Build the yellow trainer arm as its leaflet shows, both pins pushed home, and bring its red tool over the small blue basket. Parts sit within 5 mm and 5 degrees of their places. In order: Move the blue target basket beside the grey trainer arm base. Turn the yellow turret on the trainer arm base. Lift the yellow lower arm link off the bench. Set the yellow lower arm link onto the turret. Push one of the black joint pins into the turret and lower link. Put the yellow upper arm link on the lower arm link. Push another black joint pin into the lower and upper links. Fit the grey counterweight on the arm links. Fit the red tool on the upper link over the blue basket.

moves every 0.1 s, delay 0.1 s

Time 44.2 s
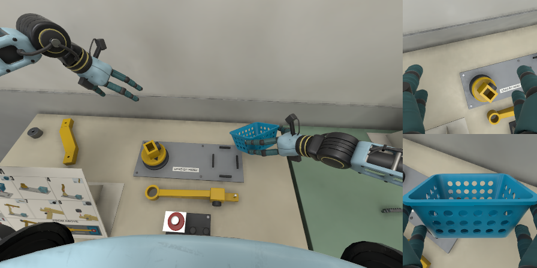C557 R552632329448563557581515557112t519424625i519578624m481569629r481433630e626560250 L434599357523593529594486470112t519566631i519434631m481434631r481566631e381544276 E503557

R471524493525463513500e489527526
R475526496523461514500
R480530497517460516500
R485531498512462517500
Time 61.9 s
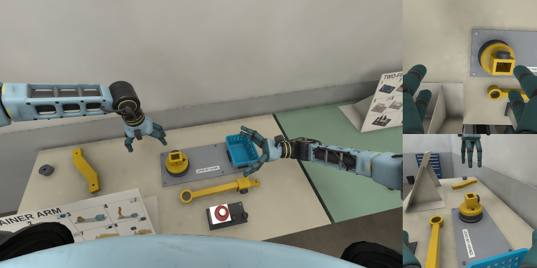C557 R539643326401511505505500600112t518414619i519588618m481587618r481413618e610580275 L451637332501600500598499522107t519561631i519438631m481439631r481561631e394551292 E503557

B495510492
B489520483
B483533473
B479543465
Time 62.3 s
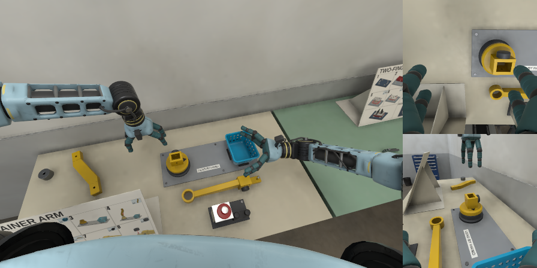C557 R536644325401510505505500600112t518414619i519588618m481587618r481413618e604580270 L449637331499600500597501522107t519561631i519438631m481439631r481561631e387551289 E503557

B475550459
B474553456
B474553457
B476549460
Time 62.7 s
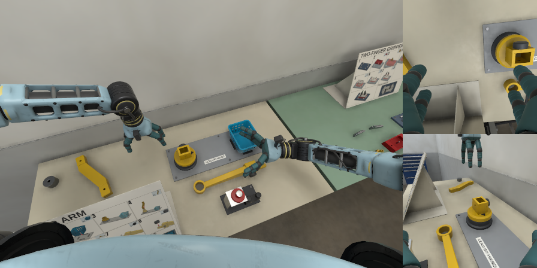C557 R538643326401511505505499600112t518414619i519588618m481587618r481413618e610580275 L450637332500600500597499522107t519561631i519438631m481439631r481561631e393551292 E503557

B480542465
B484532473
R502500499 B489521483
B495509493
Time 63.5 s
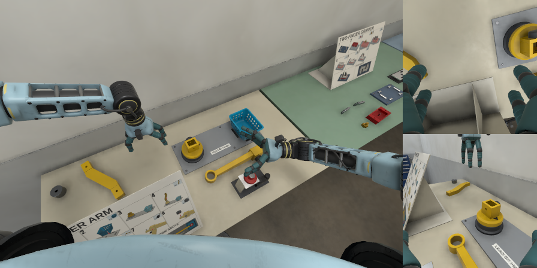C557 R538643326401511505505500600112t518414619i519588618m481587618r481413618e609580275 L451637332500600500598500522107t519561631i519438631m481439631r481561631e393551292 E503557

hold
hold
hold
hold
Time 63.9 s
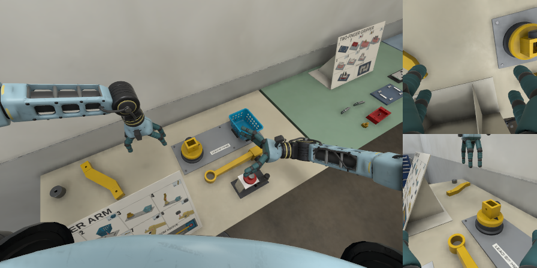C557 R538643326401511505505500600112t518414619i519588618m481587618r481413618e609580275 L451637331500600500598500522107t519561631i519438631m481439631r481561631e393551291 E503557

hold
hold
hold
L495501497500498500500t500493500i500506500m500506500r500494500
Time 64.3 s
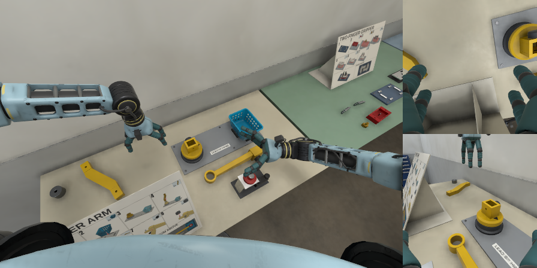C557 R538643326401511505505500600112t518414619i519588618m481587618r481413618e609580274 L450637331500600500598500522107t519561631i519438631m481439631r481561631e392551291 E503557

L490503496500495500500t500487500i500512500m500512500r500488500
L477508493500489500500t500487500r500488500
L463513490500483500500t500488500i500511500m500511500r500488500
L448517484500478500500t500489500i500511500m500511500r500488500
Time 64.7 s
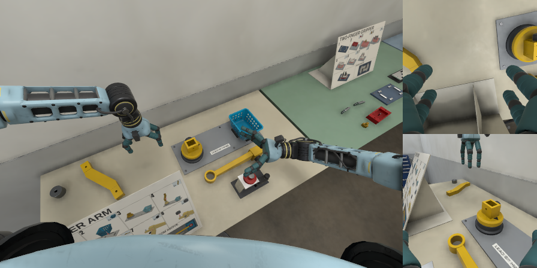C557 R538643326401511505505500600112t518414619i519588618m481587618r481413618e609580274 L447638330500600500596500528087t519550631i519448631m481448631r481552631e390552289 E503557

L439519479500475500500t500494500i500511500m500510500r500490500
L435519474500474500500t500495500i500504500m500504500r500495500
L434520473500473500500i500504500m500504500r500497500
L436523471500473501500t500496500i500504500m500504500r500496500
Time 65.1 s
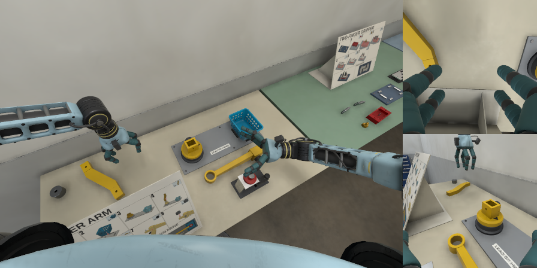C557 R538643326401511505505500600112t518414619i519588618m481587618r481413618e609580274 L427645324501600500584499555066t519541631i519458631m481458631r481541631e380555274 E503557

L439526471500473501500t500492499i500512499m500512499r500488499
L447532473500474501500t499500500i500502500m500501500r500499500
L456537477500476501500t500502500i500499500
L470540483500481501500
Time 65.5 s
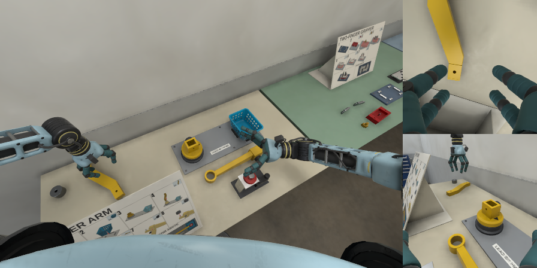C557 R538643326401511505505500600112t518414619i519588618m481587618r481413618e609580275 L403656314501600500557499582055t518536631i519465631m481465631r481535631e374557257 E503557

L482538489500487501500
L492531494
L498521497
L500511498
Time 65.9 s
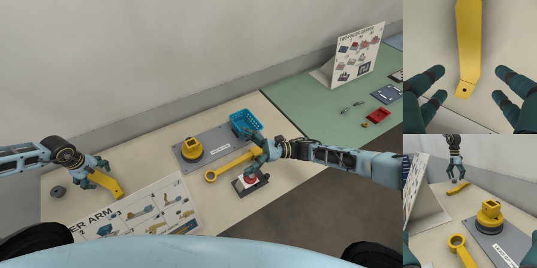C557 R538643326401511505505500600112t518414619i519588618m481587618r481413618e609580275 L396668310500600500545500590061t519538631i519462631m481461631r481538631e375559260 E503557

hold
L501501499
L501500499
hold
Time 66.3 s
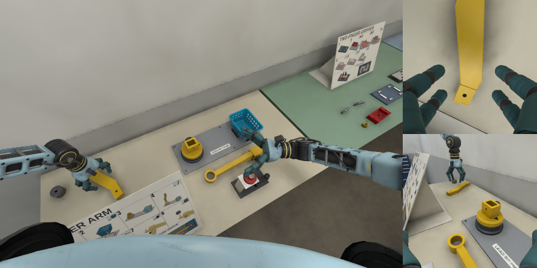C557 R538643326401511505505500600112t518414619i519588618m481587618r481413618e609580275 L396671310500600500544500590061t519538631i519461631m481461631r481538631e376560262 E503557

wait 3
L501499499
hold
hold
L501501499500499500500t500497501i500503500m500503500r500496500
L501504499t500491500i500512499m500512499r500488499
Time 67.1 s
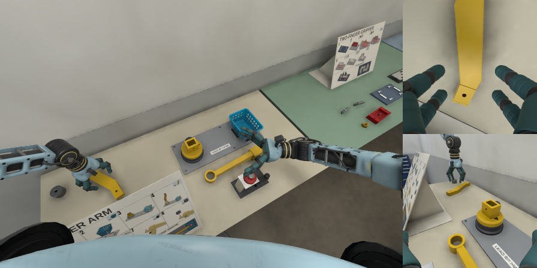C557 R538643326401511505505500600112t518414619i519588618m481587618r481413618e609580275 L396671310500600500544500590061t519538631i519462631m481461631r481538631e376560262 E503557

L501511499t500496500i500505500m500505500r500495500
L501518499t500501500i500499500m500500499r500501500
L501525500i500496500m500496500
L501528499e508516514
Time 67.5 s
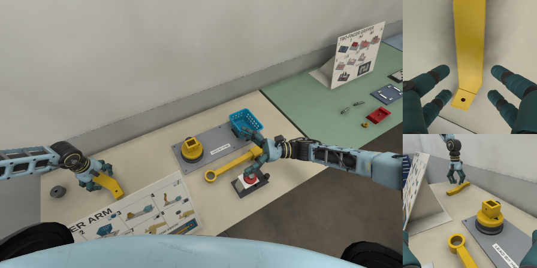C557 R538643326401511505505500600112t518414619i519588618m481587618r481413618e609580275 L397676310500600500544500590052t519535631i519466631m481466631r481533631e377561265 E503557

L501528499e508517511
L500525498i500499500
L500518499
L500511499
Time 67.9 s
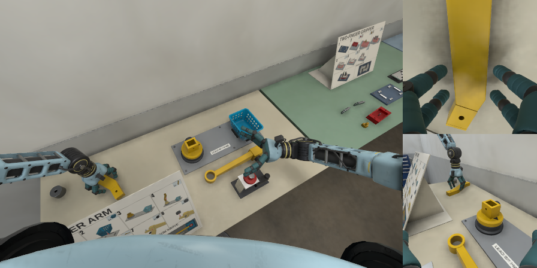C557 R538643326401511505505500600112t518414619i519588618m481587618r481413618e609580275 L397686310500600500544500590056t519536631i519464631m481464631r481536631e380567270 E503557

L501505499
L501502499
L500500499
hold
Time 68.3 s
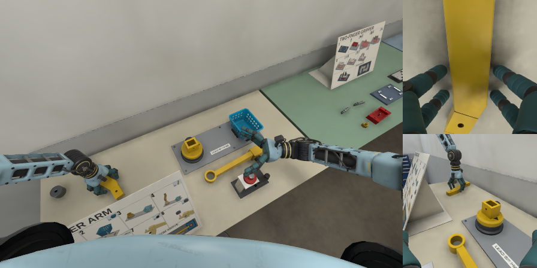C557 R538643326401511505505500600112t518414619i519588618m481587618r481413618e609580275 L397688310500600500544500590056t519536631i519464631m481464631r481536631e381569271 E503557

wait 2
Lt500494500i500506500m500506500r500494500
Lt500488500i500512500m500512500r500488500
Lt500488500i500512500m500512500r500488500
Lt500498500i500502500m500502500r500498500
Lt500492497i500514496m500513496r500487496
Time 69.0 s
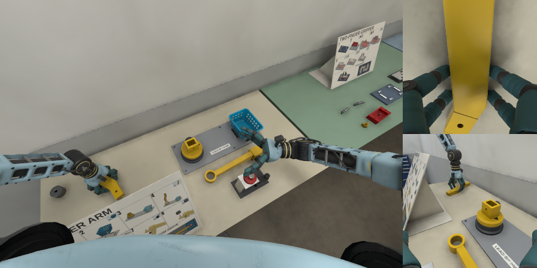C557 R538643326401511505505500600112t518414619i519588618m481587618r481413618e609580275 L397688310500600500544500590041t519528632i519471631m481472631r481529631e381569271 E503557

Lt500483494i500527490m500526490r500473490
Lt500477491i500536485m500535485r500465485
Li500534485
hold
Lt500479493
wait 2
L501496499
L501491499
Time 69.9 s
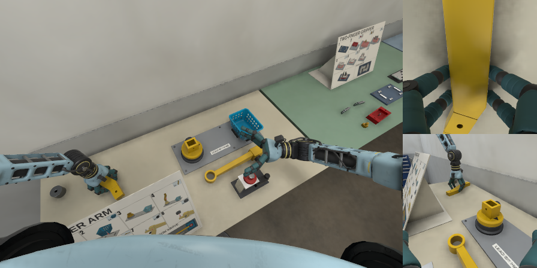C557 R538643326401511505505500600112t518414619i519588618m481587618r481413618e609580275 L397688310500600500544500590037t519526630i519472631m481473631r481527631e381569271 E503557

L500481499
L501471499500500499500
L502460500501499496500
L505451500501499492500
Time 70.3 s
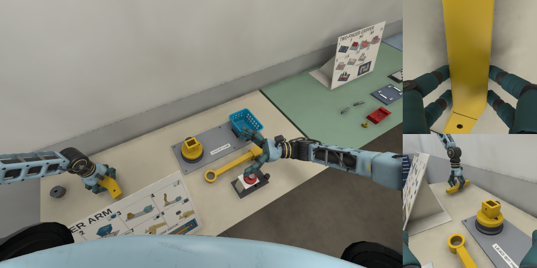C557 R538643326401511505505500600112t518414619i519588618m481587618r481413618e609580274 L397683310500600500544500590037t519526630i519472631m481473631r481527631e379566268 E503557

L511443502502498486500
L518439505502498480500
L528438508502497475500
L537439511502497472500
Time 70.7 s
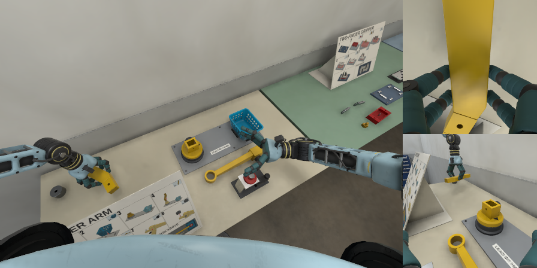C557 R538643326401511505505500600112t518414619i519588618m481587618r481413618e609580275 L402661311519598503540490591037t519526630i519472631m481473631r481527631e374557253 E503557

L545442512503497472500
L550445513503498473500
L553449513502498474500
L556452513501498474500
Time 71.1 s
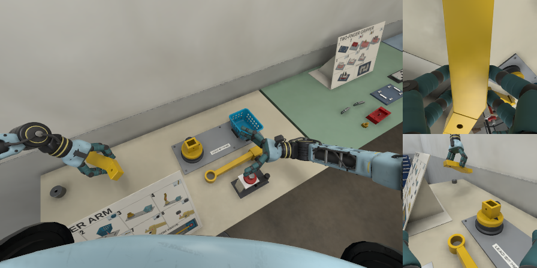C557 R538643326401511505505500600112t518414619i519588618m481587618r481413618e609580275 L416643315546588506532477592037t519526630i519472631m481473631r481527631e373555248 E503557

L559455512501498474500
L561457512501498475500
L562459511501498476500
L563461510501498476500
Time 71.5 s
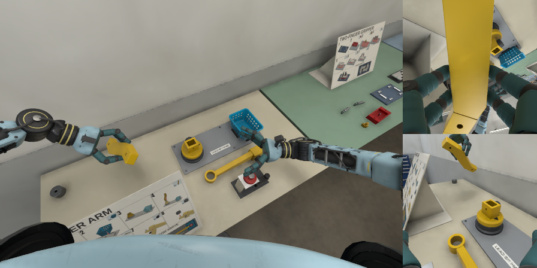C557 R538643326401511505505500600112t518414619i519588618m481587618r481413618e609580275 L439625321573568509520466592037t519526630i519472631m481473631r481527631e373555252 E503557

L565463509501498476500
L566464507501498476500
L566465506501498476500e508506532
L567466504501499476500
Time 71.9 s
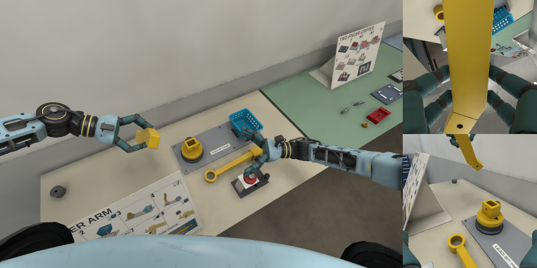C557 R538643326401511505505500600112t518414619i519588618m481587618r481413618e609580275 L463611324589544511508461592037t519526630i519472631m481473631r481527631e375557261 E503557

L565468503501499475500
L562470500500499475500
L552476498500499477500
L539482497500499481500
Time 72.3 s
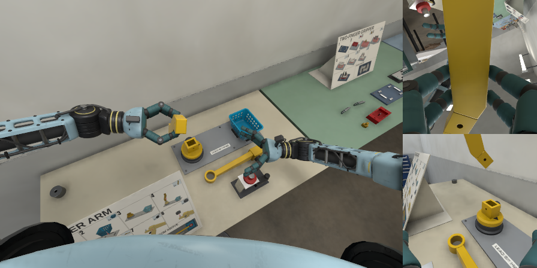C557 R538643326401511505505500600112t518414619i519588618m481587618r481413618e609580274 L486599325598515511496461592037t519526630i519472631m481473631r481527631e380563272 E503557

L523489498500499487500
L511494498500499492500
hold
hold
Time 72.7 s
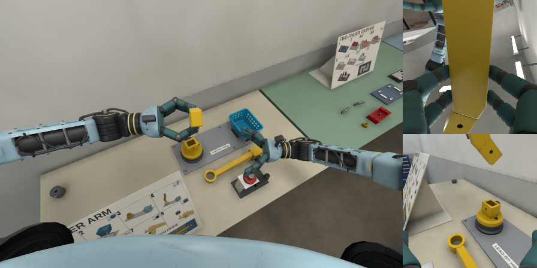C557 R538643326401511505505500600112t518414619i519588618m481587618r481413618e609580274 L494595325599501512489462592037t519526630i519472631m481473631r481527631e382567275 E503557

hold
R498496501501500500500t500507504i500493504m500493504r500507504
R496490503503499499500t500513508i500487508m500487508r500513508
R493476508507498497500t500512508
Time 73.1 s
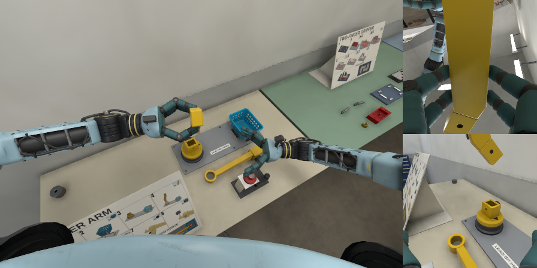C557 R538643326401511505505500600112t518415619i519587618m481586619r481414619e609580275 L494595325599500512488462592037t519526630i519472631m481473631r481527631e383568275 E503557

R489461512510497496500t500512507i500489507m500489507r500511507
R487446513514495495500t500512506i500487507m500488507r500512507
R486436512517494494500t500512504i500488506m500489505r500511505
R485433508519493494500t500510502i500489504m500489503r500511503
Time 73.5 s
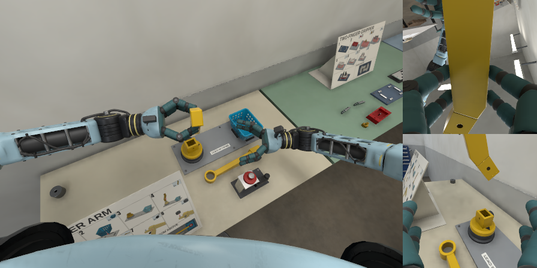C557 R534628331401516503500485599112t518433630i519571628m481570629r481430629e614570274 L494595325599500512488462592037t519526630i519472631m481473631r481527631e382568275 E503557

R482436504518493494500t500514501i500491502m500490502r500510502
R476450500515493495500t500513501i500486501m500486501r500514501
R470466498512494496500t500512500i500488500m500487500r500512500
R468484498t500511500i500489500m500488500r500511500 L500499499
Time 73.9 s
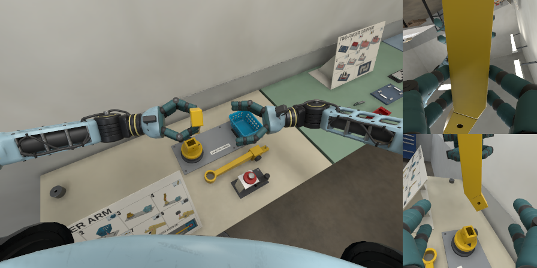C557 R528609333403523499492467594097t518447631i519560631m481559631r481441631e616562274 L494595325599500512488462592037t519526630i519472631m481473631r481527631e382568275 E503557

R468496498504499500500t500511500i500489500m500489500r500511500
R474503498t500504500i500489500m500488500r500511500
R481504498t500504500i500490500m500495500r500509500
R489502498500500500500i500496500m500495500r500504500 Lt500480494i500535485
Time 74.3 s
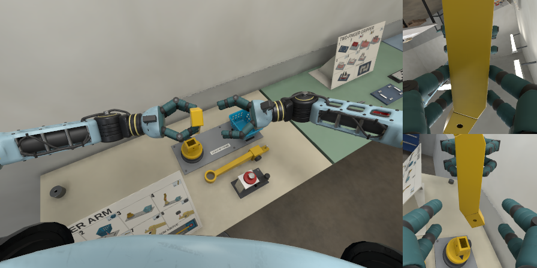C557 R517606332403524498488461591071t518459631i519546631m481545631r481455631e613562278 L494595325599500512488462592037t519526630i519472631m481473631r481527631e383568275 E503557

Rt500500499i500500499m500499500r500500499
Rt500505499i500492499m500490499r500508499
R500500499t500501500i500498500m500498500r500502500
Rt500507500i500491500m500491500r500509500
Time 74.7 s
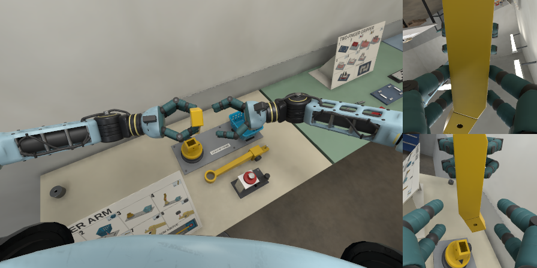C557 R514606332403524498488461591064t518460631i519541631m481540631r481460631e612562279 L494595325599500512488462592037t519526630i519473631m481473631r481527631e383568275 E503557

Rt500499500i500501500m500502500r500498500
Rt500498500r500498500
hold
Rt500501500i500499500m500499500r500501500
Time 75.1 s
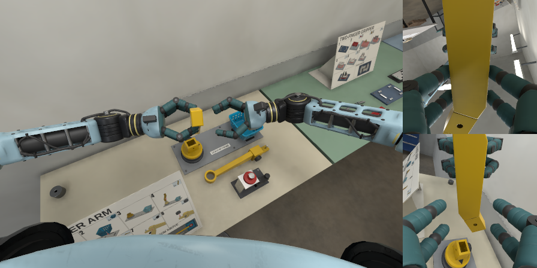C557 R514607332403524498488461591060t518462631i519537631m481537631r481462631e612562279 L494595325599500512488462592037t519526630i519473631m481473631r481527631e383568275 E503557

R498500498
R494501498m500498500
R487503498
R481505498
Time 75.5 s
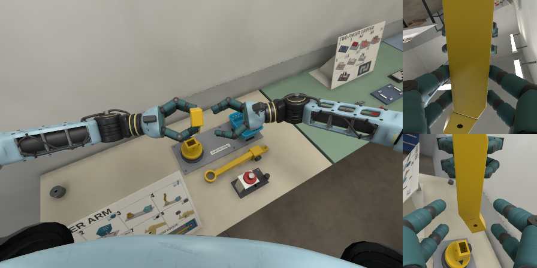C557 R511607332403524498488461591057t518463631i519536631m481536631r481463631e611563280 L494595325599500512488462592037t519526630i519473631m481473631r481527631e382568275 E503557

R474506498
R471507498
R472506498
R476505497
